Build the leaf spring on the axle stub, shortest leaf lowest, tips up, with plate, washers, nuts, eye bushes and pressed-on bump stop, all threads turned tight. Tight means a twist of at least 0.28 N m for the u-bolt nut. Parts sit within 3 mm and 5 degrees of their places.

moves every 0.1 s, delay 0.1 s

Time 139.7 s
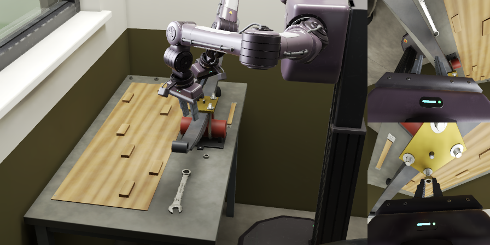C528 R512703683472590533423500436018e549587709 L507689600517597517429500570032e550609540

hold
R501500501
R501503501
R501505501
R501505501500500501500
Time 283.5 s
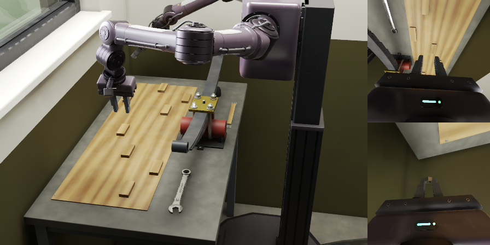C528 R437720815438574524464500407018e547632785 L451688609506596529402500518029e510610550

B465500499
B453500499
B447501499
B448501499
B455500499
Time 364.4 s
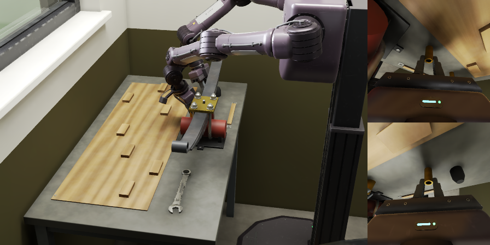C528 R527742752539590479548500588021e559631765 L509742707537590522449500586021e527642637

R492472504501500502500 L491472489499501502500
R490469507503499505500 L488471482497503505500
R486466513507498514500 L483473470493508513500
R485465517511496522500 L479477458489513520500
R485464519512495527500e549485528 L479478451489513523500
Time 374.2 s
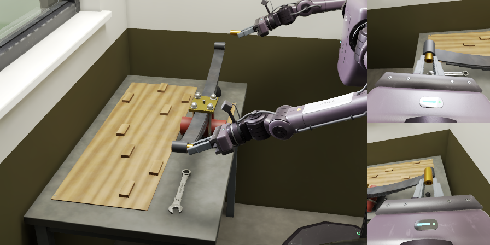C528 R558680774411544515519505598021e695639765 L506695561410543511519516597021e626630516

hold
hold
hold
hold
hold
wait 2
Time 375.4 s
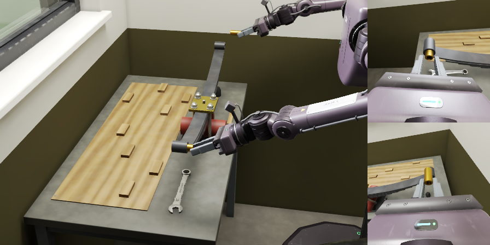C528 R558680774411544515519505598021e695639765 L509695560410543511519516597029e628630516

hold
L502500500
L501500500500500500484
hold
hold
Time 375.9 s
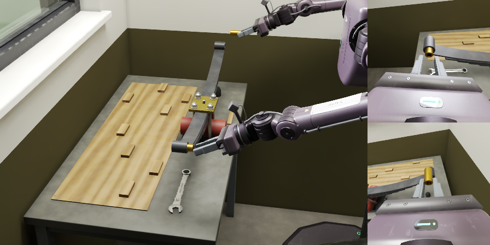C528 R558680774411544515519505598021e695639766 L510695560410543511519516597029e630630515

hold
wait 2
L500499499
L497499500
L495499501
L495499501
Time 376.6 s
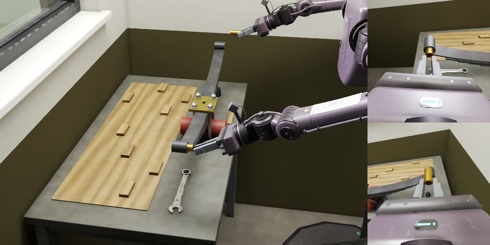C528 R558680774411544515519505598021e695639765 L510695560410543511519516597013e630630515

L496499501
L496499501
L495499501
L495500501
L495500501
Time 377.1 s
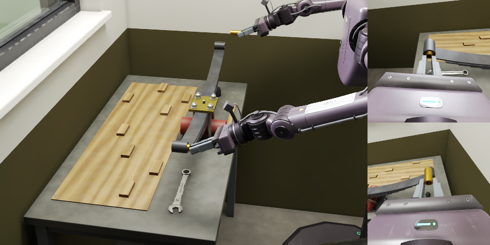C528 R558680774411544515519505598021e695639765 L507695560410543511519516597013e627630516

L496499501
L497499501
hold
L501499500
hold
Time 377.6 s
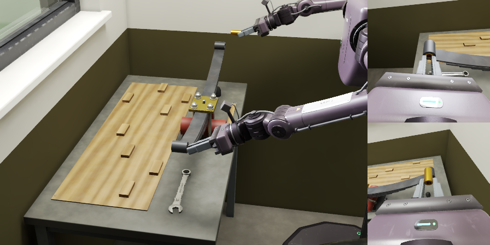C528 R558680774411544515519505598021e695639766 L505695561410543510519516597013e624629516

hold
hold
hold
hold
R502509501 L510499499
R503519502 L519499497
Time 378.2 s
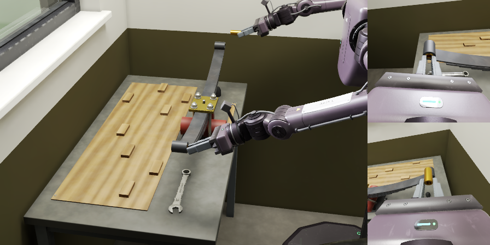C528 R558680774411544515519505598021e695639765 L505695561410543511519516597013e625629516

R504525503e494491505 L522499495
R505527503e488485508 L518499495
R503525501e485486509 L511500497
R500518499e487489508
R499509499
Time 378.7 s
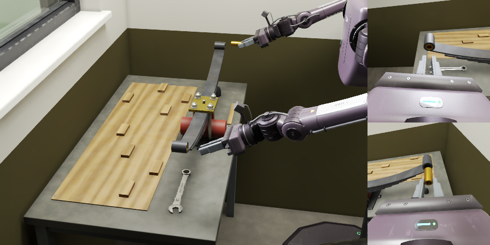C528 R559694775411544515519505598021e691634768 L514695559410543511519516597013e634630515

hold
R502499499
hold
hold
hold
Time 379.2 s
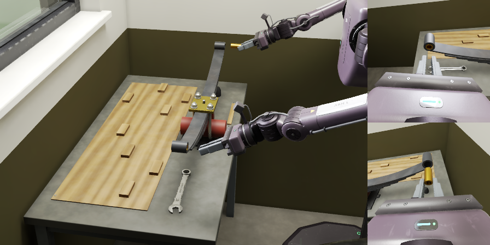C528 R559695775411544515519505598021e689632769 L514695559410543511519516597013e634630515

R500499500
R500499500 L500500499
hold
R501499500
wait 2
R500499500
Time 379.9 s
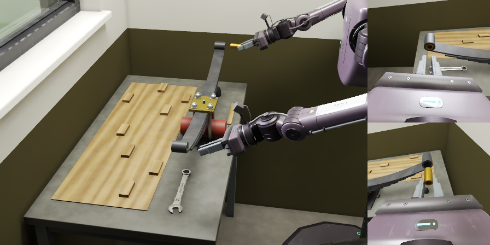C528 R558695775411544515519505598021e689632769 L513695559410543511519516597013e634630515

R497499500
R495499500
R495499500
R496499501
R496499501e492495504
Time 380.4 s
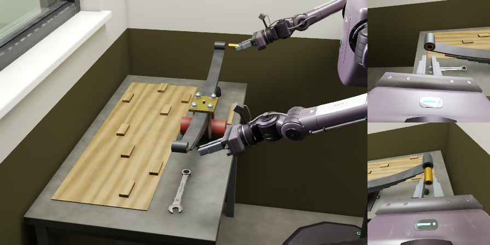C528 R556696775411544515519505598021e687632770 L513695559410543511519516597013e634630515

R496499500e490495504
R496499500
R495499500
R497499501
R498499501
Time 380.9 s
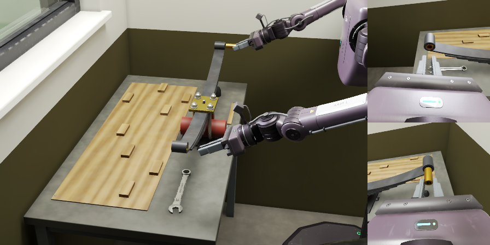C528 R553696776411544515519505598021e683630772 L513695559410543511519516597013e634629515

R497498501
R496498500
R495499500
R494498501
R495498501
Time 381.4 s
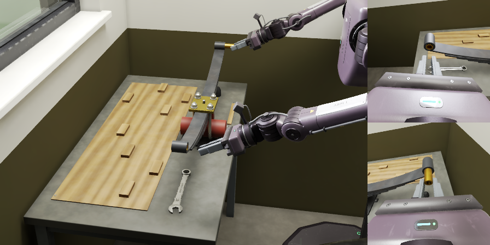C528 R551696776412544515519505598021e680630773 L514695559410543511519516597013e634629515

R496498501
R496498500
R496498500
R495498500
R495498501
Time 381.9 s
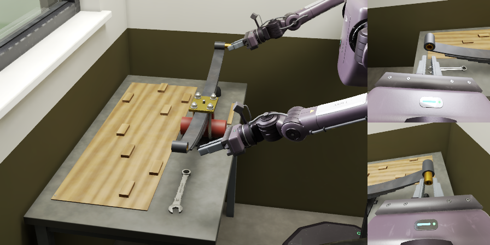C528 R548696777412544515519505598021e677630773 L513695559410543511519516597013e634629515

hold
hold
R501498499
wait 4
R501497499
hold
hold
R501498499500500500510
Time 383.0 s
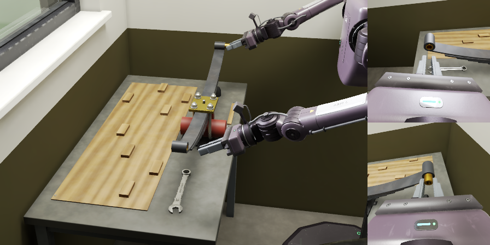C528 R546696777412544515519505598021e676630774 L513695559410543511519516597013e634629515

R501498499500500501508
R501498499500500501500
hold
hold
hold
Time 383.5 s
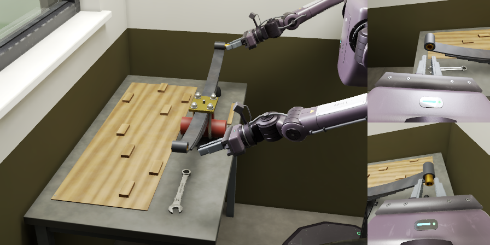C528 R546695777411544515519505598029e675630774 L514695559410543511519516597013e634629515

hold
hold
hold
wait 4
R507499499
R512499498
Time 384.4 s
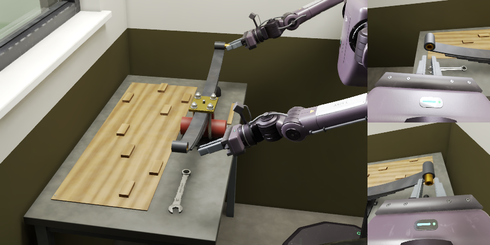C528 R546695777411544515519505598029e675630774 L513695559410543511519516597013e634629515

R512499497
R509499498
R505500499
hold
hold
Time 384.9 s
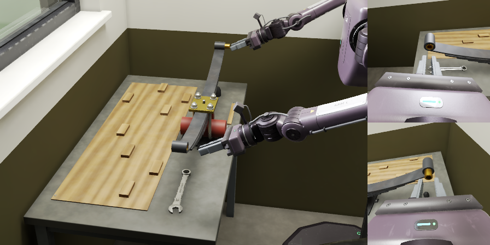C528 R551696776411544515519505598029e680630773 L514695559410543511519516597013e634629515

R501499500500500500484
hold
hold
hold
hold
hold
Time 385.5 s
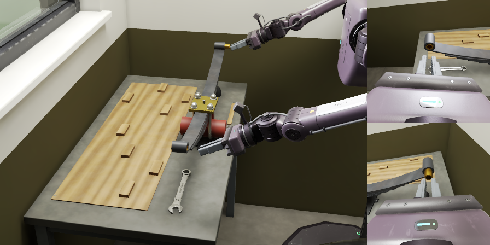C528 R551695776411544515519505598013e680630773 L514695559410543511519516597013e634629515

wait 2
R500499500
R498499500
R496499501
R495499501
R495499501
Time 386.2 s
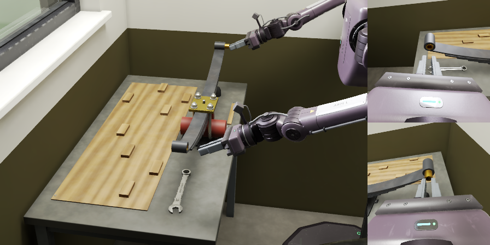C528 R549695777411544515519505598013e679630773 L514695559410543511519516597013e634629515

R495499501
R496499501
R496499501
R496499501
R495500501
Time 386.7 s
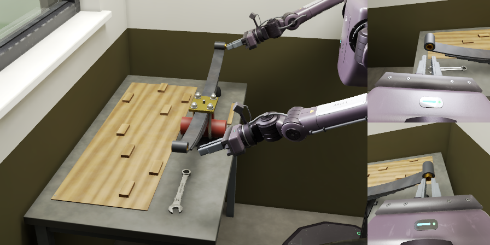C528 R546695777411544515519505598013e676630774 L513695559410543511519516597013e634629515

R496500500
R499499500
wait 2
R500499500
R499499500
R498499501
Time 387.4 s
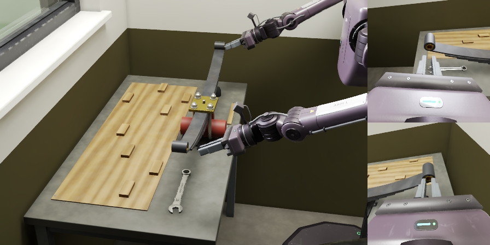C528 R545695777411544515519505598013e674629774 L514695559410543511519516597013e634629515

R497499501
hold
hold
R496499501
R495499501
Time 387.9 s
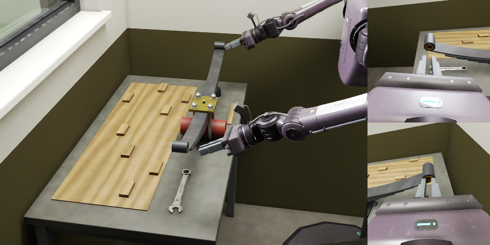C528 R545695777412544515519505598013e673629774 L514695559410543511519516597013e633629515

hold
R495499502
hold
hold
R494499502
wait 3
R508501498500502500500
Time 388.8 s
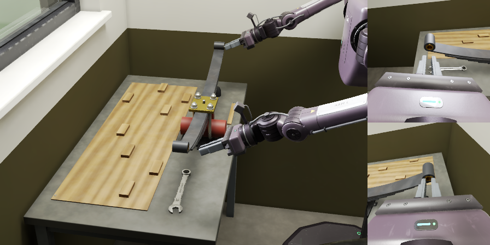C528 R544695777412544514518505598013e672629774 L514695559410543511519516597013e633629515

R521504496499505498512
R530516493495514492500
R530524492492523487526
R526529492490527484500
R520529493489528484533
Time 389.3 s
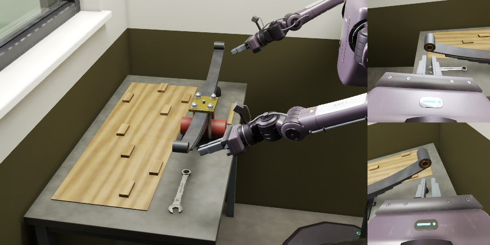C528 R554702775421555528538508592013e676629774 L514695559410543510519516597013e634629515

R516525495487528486500
R513520497485528489500
R512515497483529491500
R511512496481529492500
R510509496480528493500
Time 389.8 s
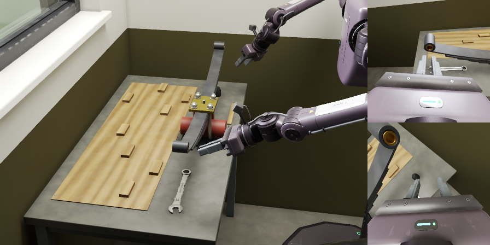C528 R562715773457580542581514558046e656628776 L513695559410543511519516597013e634629515

R507508496480528495500
R504506496479528497500
R503505496479527498500
R502504496479527499500e489498499
R499505496479527500500
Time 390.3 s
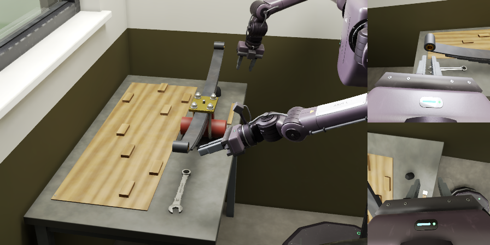C528 R565719771482596523598518503046e645627774 L513695559410543511519516597013e634629515

R496506498480527502500
R493508498480527503500
R490510499481527505500
R486511500482527507500
R482513501483528509500
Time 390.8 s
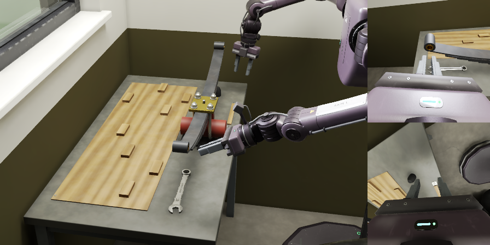C528 R562723769483598493585511448046e643629774 L513695559410543511519516597013e634630515

R479516502484528511500
R476518504486527513500
R475518506488525514500
R479515505491521512500
R484511503494515509500
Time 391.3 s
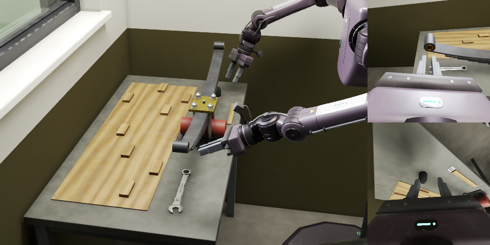C528 R550733771457588480546502411046e646636774 L514695559410543511519516597013e634630515

R491506501497508505500
hold
hold
hold
R492507499
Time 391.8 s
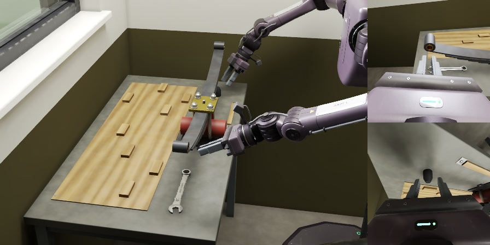C528 R545736771447583482533500405046e646638774 L513695559410543511519516597013e634630515

R482516497e475509493
R480521495e471512491
R483520496e476513490
R490518496
R493512497
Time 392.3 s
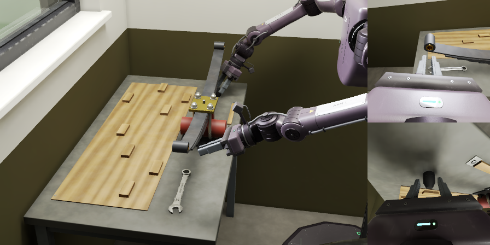C528 R536745770448583481533500406046e636643770 L513695559410543511519516597013e634629515

R497505498
R500501499
hold
R501499500500500501460
R501499500500500501460
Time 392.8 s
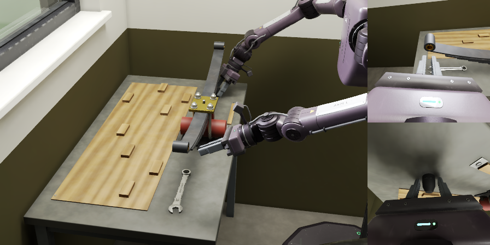C528 R535748769447583482533500406046e633646768 L514695559410543511519516597013e634629515

R501499500500500500460
hold
hold
R501499500500500500464
hold
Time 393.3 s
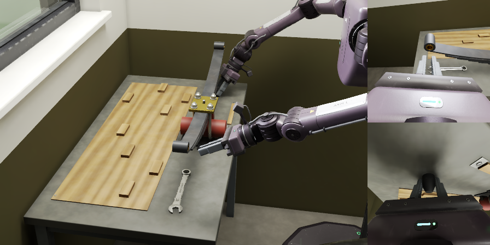C528 R535748769447583482533500406032e633646768 L513695559410543511519516597013e634629515

hold
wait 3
R505490501
R509481501
R514475500500499500500
R518473495500498500500
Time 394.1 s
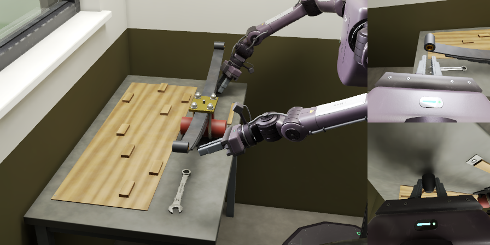C528 R537743769447583482533500406032e636643770 L513695559410543511519516597013e634629515

R520475480500494500500
R520478464500491500500
R518479456500490500500
R515478454499489500500
R510477453499489500500
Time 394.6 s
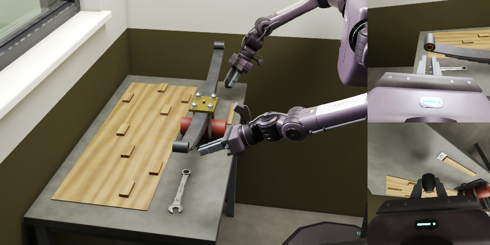C528 R548730754450583475545501411032e648636774 L514695559410543511519516597013e634629515

R505477453500490500500e498492501
R499476453500491500500
R494475454500492500500
R491475455500493500500
R489475455500493500500
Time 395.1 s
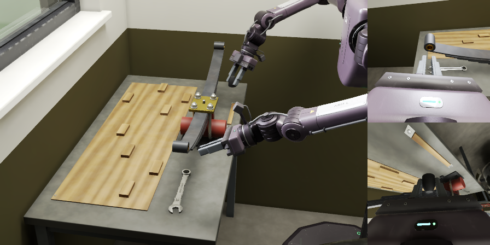C528 R548717728455583467560501420032e647633774 L513695559410543511519516597013e634630515

R489476455499493500500
R488475455499493500500
R486477455500492500500
R483480455500490500500
R479483456500489500500e458494482
